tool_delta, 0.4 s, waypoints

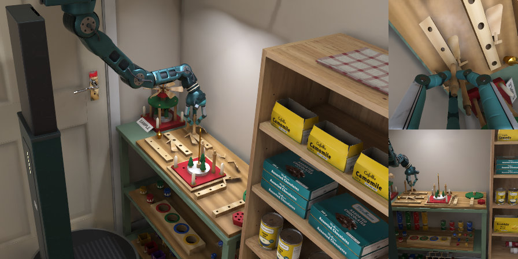R 44 1089 1987, 0 100 0, -89 0 46, 13, tips 0 -14 152, 13 8 153, -14 8 152. Base. Camera 1193, 2 50 87, 100 -4 0

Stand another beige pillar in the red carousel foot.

R500500500500500500487t500509497i490494495m510495495
